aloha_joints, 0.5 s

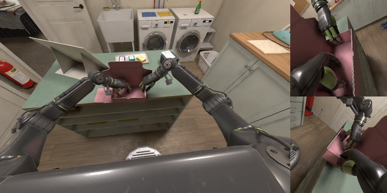R joints 50 27 -47 83 80 -78 -49, 499 -76 889, 1 2 -100, 5 100 2, 3, tips 18 61 119, 23 80 125, 6 79 124, -10 43 56, -22 42 51. L joints 51 35 -58 91 72 -61 -23, 505 92 867, 1 0 -100, -42 91 0, 50, tips 16 -14 124, 24 -78 126, 7 -79 125, -10 -40 66, -21 -39 60. Torso joints 445. Base. Head -6 55. Camera 91 -8 1404, 57 -6 -82, -11 -99 0
[0.886, 0.614, -1.017, 1.585, 1.262, -1.066, -0.404, 0.52, 0.016, -0.014, 0.124, 0.024, -0.078, 0.126, 0.007, -0.079, 0.125, -0.010, -0.040, 0.066, -0.021, -0.039, 0.060, 0.872, 0.466, -0.828, 1.442, 1.395, -1.354, -0.864, 0.03, 0.018, 0.061, 0.119, 0.023, 0.080, 0.125, 0.006, 0.079, 0.124, -0.010, 0.043, 0.056, -0.022, 0.042, 0.051, 0.445, 0.000, 0.000, 0.000, -0.110, 0.959]

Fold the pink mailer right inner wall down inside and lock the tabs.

[0.876, 0.606, -1.036, 1.563, 1.245, -1.071, -0.408, 0.57, 0.013, -0.014, 0.124, 0.024, -0.083, 0.126, 0.006, -0.082, 0.126, -0.010, -0.040, 0.065, -0.021, -0.039, 0.060, 0.896, 0.466, -0.831, 1.460, 1.395, -1.387, -0.830, 0.00, 0.020, 0.084, 0.105, 0.022, 0.064, 0.122, 0.006, 0.061, 0.119, -0.010, 0.043, 0.056, -0.021, 0.042, 0.051, 0.445, 0.000, 0.000, 0.000, -0.109, 0.959]
